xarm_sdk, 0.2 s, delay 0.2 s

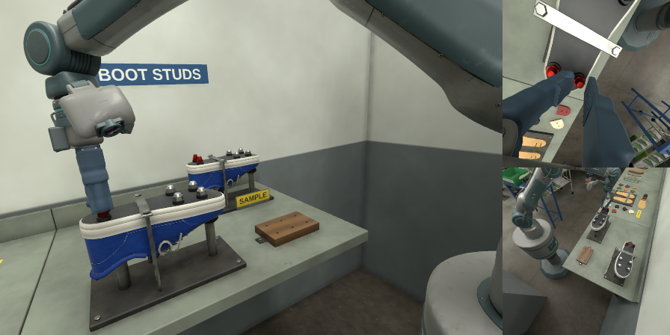R 571 352 201, -14 1 -99, -99 4 14, 21. Camera 88 420 353, 74 -63 -25, -66 -75 -7
arm.set_servo_cartesian([570.5, 352.3, 201.2, 172.1, 0.1, -92.2])
arm.set_gripper_position(194)

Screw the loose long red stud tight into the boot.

arm.set_servo_cartesian([574.1, 344.2, 198.8, 172.0, 0.0, -35.5])
